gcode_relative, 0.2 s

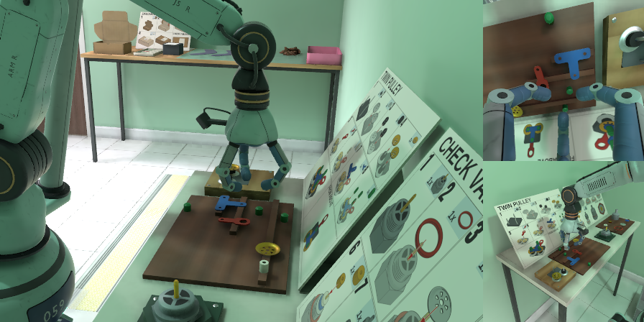R 415 87 68, 0 1 -100, 55 84 1, 42, tips 0 -29 132, 25 15 132, -25 14 132. Base. Camera 598 -665 397, -24 91 -34, 96 27 3

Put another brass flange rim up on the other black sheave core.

G91 G1 X21.2 Y-42.0 Z0.4 A0.0 B0.0 C-4.2 S42.0
